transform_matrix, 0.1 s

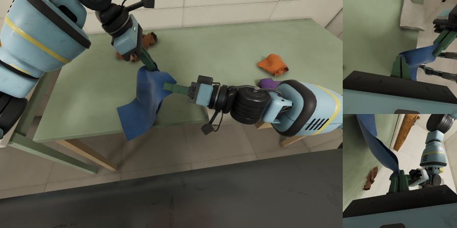R 459 -40 987, 50 86 -11, -54 41 74, 2. L 551 3 995, -2 -45 -89, -100 5 0, 2. Base. Head -8 58. Camera 188 -10 1281, 52 -7 -85, -14 -99 0
right matrix: -0.675 -0.538 0.505 0.459 0.312 0.412 0.856 -0.040 -0.669 0.735 -0.110 0.987; gripper: 0.002
left matrix: -0.046 -0.999 -0.020 0.551 -0.893 0.050 -0.448 0.003 0.448 -0.003 -0.894 0.995; gripper: 0.002
base: 0.000 0.000 0.000
head: -0.140 1.014

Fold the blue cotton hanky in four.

right matrix: -0.645 -0.631 0.431 0.462 0.191 0.412 0.891 -0.045 -0.740 0.657 -0.145 1.008; gripper: 0.000
left matrix: -0.036 -0.999 -0.020 0.551 -0.877 0.041 -0.479 0.009 0.479 0.000 -0.878 1.015; gripper: 0.000
head: -0.139 1.012
